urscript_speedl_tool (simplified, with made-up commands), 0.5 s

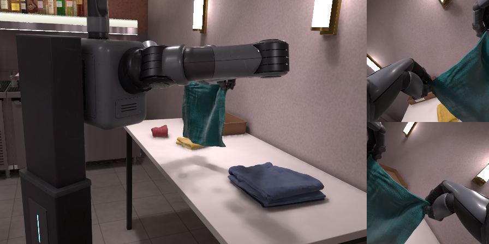R 177 191 1346, 23 89 38, 46 -45 77, 0, tips 16 43 122, 24 57 125, 6 57 124, -13 51 121. L 12 190 1493, 35 89 29, -69 45 -57, 0, tips 16 -43 121, 24 -56 124, 6 -56 123, -13 -52 121. Base. Camera 1367, 1 25 97, 100 -4 0

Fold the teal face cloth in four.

right: speedl(in_tool([-0.013, 0.090, 0.102, 0.02, 0.00, -0.01]), a=5)
right: rq_move(255)
right: set_thumb([0.000, 0.000, 0.000])
right: set_index([0.000, 0.000, 0.000])
right: set_middle([0.000, 0.000, 0.000])
right: set_ring([0.000, 0.000, 0.000])
left: speedl(in_tool([-0.030, -0.085, 0.098, -0.02, -0.01, 0.00]), a=5)
left: rq_move(255)
left: set_thumb([0.000, 0.000, 0.000])
left: set_index([0.000, 0.000, 0.000])
left: set_middle([0.000, 0.000, 0.000])
left: set_ring([0.000, 0.000, 0.000])
set_base([0.000, 0.000, 0.000])
